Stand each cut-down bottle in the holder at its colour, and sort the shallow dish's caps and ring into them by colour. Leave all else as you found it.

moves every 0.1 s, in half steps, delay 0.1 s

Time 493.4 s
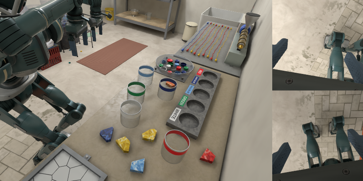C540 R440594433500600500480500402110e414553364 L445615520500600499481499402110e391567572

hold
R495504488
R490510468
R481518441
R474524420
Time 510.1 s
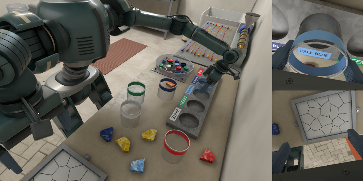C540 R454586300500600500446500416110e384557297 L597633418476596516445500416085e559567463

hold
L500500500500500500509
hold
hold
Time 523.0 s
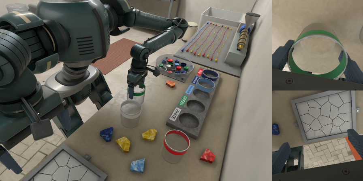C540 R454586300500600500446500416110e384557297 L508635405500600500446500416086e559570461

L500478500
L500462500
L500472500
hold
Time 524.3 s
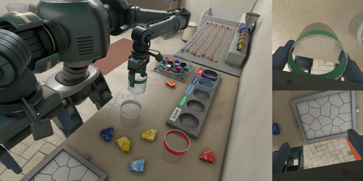C540 R454586300500600500446500416110e384557297 L510612405501600500446500416086e559555463

L583456489
L597482487
L603496485
L603498485
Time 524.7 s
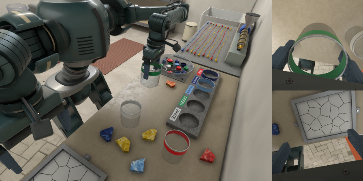C540 R454586300500600500446500416110e384557297 L529604402499600500446500416086e559554472

L603500485
L603500485498500500500e499500506
L603500485e500496498
L601500485e501498492
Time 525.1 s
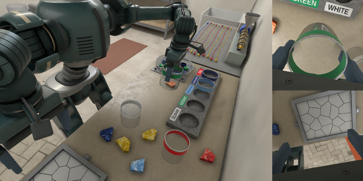C540 R454586300500600500446500416110e384557297 L552603398499600500446499416086e558555474

L601502485
L601506485
L595522483
L581540485
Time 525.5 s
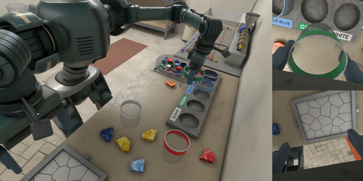C540 R454586300500600500446500416110e384557297 L574604395499600500446499416086e559556468

L555564490
L526582495e501530490
L508576497e500526496
L502558500
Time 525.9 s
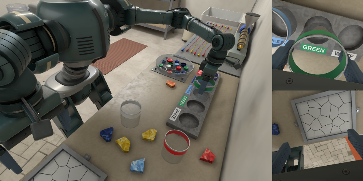C540 R454586300500600500446500416110e384557297 L584619394499600500446500416086e559562465

L500532500
hold
L498500498
hold
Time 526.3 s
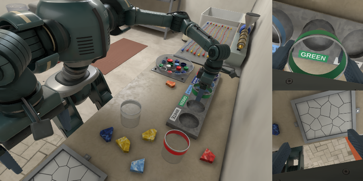C540 R454586300500600500446500416110e384557297 L584625394500600500446500416086e559564465

hold
hold
L502512498
L504526498
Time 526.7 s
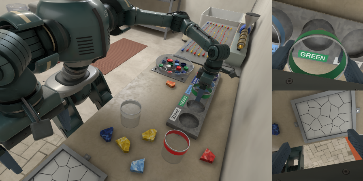C540 R454586300500600500446500416110e384557297 L584626393500600500446500416086e559564465

L502534498
L500534500
L500526500
L500518500
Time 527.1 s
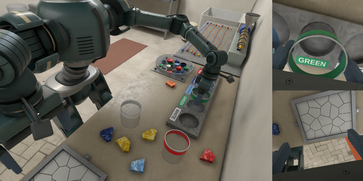C540 R454586300500600500446500416110e384557297 L584632393500600500446500416086e559567464

L500510500
hold
hold
L500500500500500500508
hold
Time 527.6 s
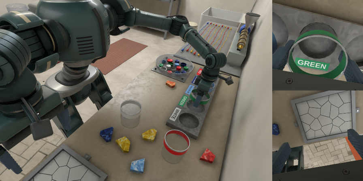C540 R454586300500600500446500416110e384557297 L584634393500600500446500416085e559568464

hold
hold
L500488500
L500466500
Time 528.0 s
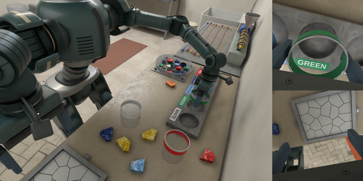C540 R454586300500600500446500416110e384557297 L584634393500600500446500416094e559568464

L494442499
L485422496e502464504
L463422490e502462502
L432446483e502472502
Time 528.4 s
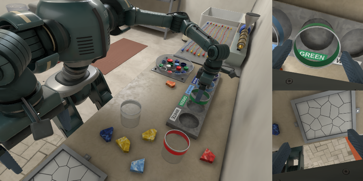C540 R454586300500600500446500416110e384556297 L582619392500600500446500416094e559561465

L411472478500500500508
L405490474
L403502475
L401508475
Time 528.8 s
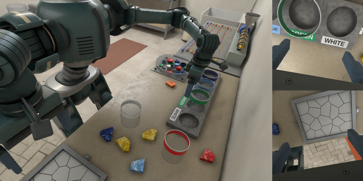C540 R454586300500600500446500416110e384557297 L562614387500600499446500416102e560559463

L403508475
L403506475502500500500
L403506475e496500448
L400508473e496496446
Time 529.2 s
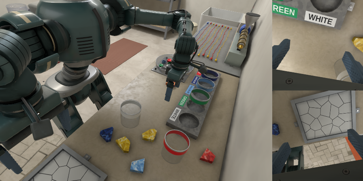C540 R454586300500600500446500416110e384557297 L541615382501600500446500416102e559560454

L400506473e492502443
L401506475e487508435
L401508475e482506430
L403508475
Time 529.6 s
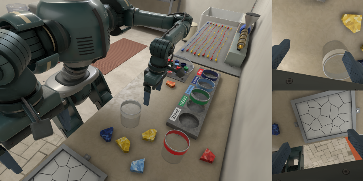C540 R454586300500600500446500416110e384557297 L518617377500600500446500416102e556561440

L413506477
L432504481
L456504489
hold
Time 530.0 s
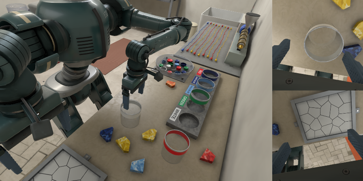C540 R454586300500600500446500416110e384557297 L501618372500600500446500416102e552562428

L498500498
hold
hold
L506516495
